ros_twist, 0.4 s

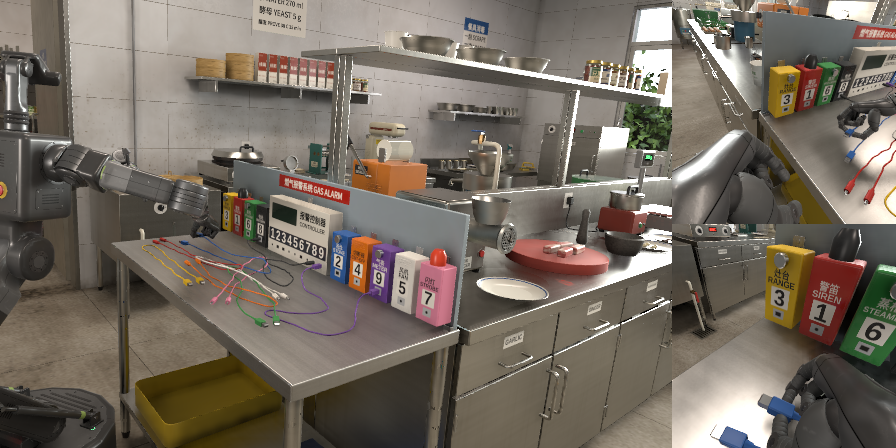R 504 -302 29, 14 47 -87, 96 -29 0, 4, tips 19 33 107, 18 58 108, 7 45 63, -10 42 56, -22 42 51. L 575 -17 134, -47 -47 -74, -71 71 0, 13, tips 15 -27 124, 15 -66 125, 6 -44 74, -10 -41 66, -21 -39 59. Base. Camera -1091 -1430 526, 92 34 -21, 36 -93 6

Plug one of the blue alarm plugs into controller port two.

right_twist: {linear: {x: -0.040, y: -0.149, z: 0.035}, angular: {x: -0.01, y: 0.04, z: -0.97}}
right_gripper: {position: 0.000}
right_thumb: {thumb_x: -0.001, thumb_y: -0.020, thumb_z: 0.015}
right_index: {index_x: -0.002, index_y: 0.017, index_z: 0.016}
right_middle: {middle_x: 0.000, middle_y: 0.000, middle_z: 0.000}
right_ring: {ring_x: 0.000, ring_y: 0.003, ring_z: 0.000}
right_little: {little_x: -0.001, little_y: 0.003, little_z: -0.006}
left_twist: {linear: {x: -0.001, y: 0.001, z: 0.001}, angular: {x: 0.00, y: 0.00, z: 0.00}}
left_gripper: {position: 0.013}
left_thumb: {thumb_x: 0.000, thumb_y: 0.000, thumb_z: 0.000}
left_index: {index_x: 0.000, index_y: 0.000, index_z: 0.000}
left_middle: {middle_x: 0.000, middle_y: 0.000, middle_z: 0.000}
left_ring: {ring_x: 0.000, ring_y: 0.000, ring_z: 0.000}
left_little: {little_x: 0.000, little_y: 0.000, little_z: 0.000}
cmd_vel: {linear: {x: 0.000, y: 0.000}, angular: {z: 0.000}}
